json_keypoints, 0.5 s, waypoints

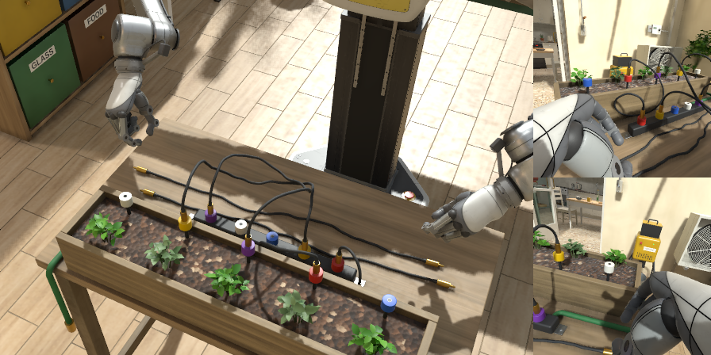R 647 -312 148, 6 42 -91, 99 -11 2, 12, tips 16 31 122, 18 71 124, 7 47 80, -11 44 71. L 570 322 113, -3 -64 -76, -97 21 -13, 12, tips 16 -31 122, 18 -71 124, 7 -47 80, -11 -43 71. Base. Camera 1452 369 1097, -62 -29 -72, -43 90 1
{"right": {"points": [639.8, -362.0, 256.8, 631.2, -310.1, 147.8, 663.1, -313.6, 148.3], "thumb": [16.4, 30.7, 122.0], "index": [17.8, 70.9, 123.5], "middle": [7.0, 47.1, 80.0], "ring": [-10.7, 43.8, 71.0]}, "left": {"points": [574.0, 399.5, 204.5, 554.4, 325.5, 110.7, 585.6, 318.8, 114.9], "thumb": [16.4, -30.6, 121.8], "index": [17.7, -70.9, 123.6], "middle": [6.9, -47.1, 80.0], "ring": [-10.7, -43.0, 71.1]}, "base": [0.0, 0.0, 0.000]}

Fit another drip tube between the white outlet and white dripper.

{"right": {"points": [602.4, -362.3, 210.2, 590.4, -352.2, 90.1, 622.8, -356.6, 90.9], "thumb": [16.2, 30.6, 122.0], "index": [17.8, 70.9, 124.1], "middle": [6.7, 46.5, 79.7], "ring": [-10.7, 43.3, 70.5]}, "left": {"points": [559.9, 371.0, 202.8, 546.2, 359.3, 83.0, 578.5, 357.9, 83.9], "thumb": [16.2, -29.9, 121.5], "index": [17.4, -70.8, 123.5], "middle": [6.6, -47.6, 79.4]}, "base": [-0.1, 0.0, 0.000]}
